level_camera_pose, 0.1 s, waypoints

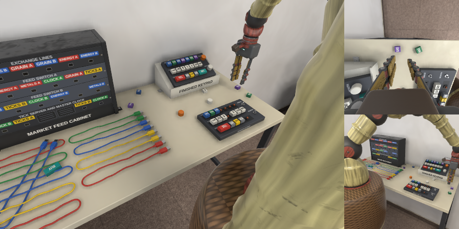R 342 493 863, -1 100 -2, 56 -1 -83, 36. Base. Camera 570, 2 65 76, 100 -3 0
R586623466499600498556499417036 B500500500

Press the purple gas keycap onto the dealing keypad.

R588626470500600500551500414036 B500499500
